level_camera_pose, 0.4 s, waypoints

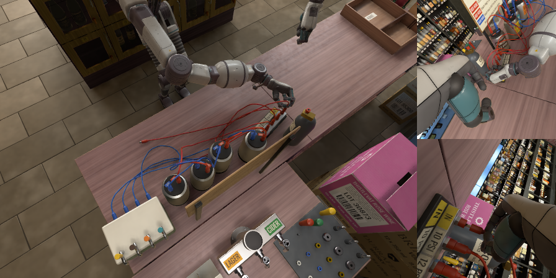R 474 1064 664, 22 12 -97, 98 -2 22, 0, tips 25 49 133, 28 65 135, 9 55 79. L 495 862 943, 0 100 0, 11 0 99, 11, tips 24 -36 133, 26 -80 135, 9 -55 93. Base. Camera 1184, 4 91 40, 100 -4 0
R618766416522512403598498522000t500500500i500500500m500500500 L624715486500600500511500599011t500500500i500500500m500500500 B500500500

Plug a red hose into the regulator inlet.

R618769416522512403598498522001t502519489i504483489 Lm499500499
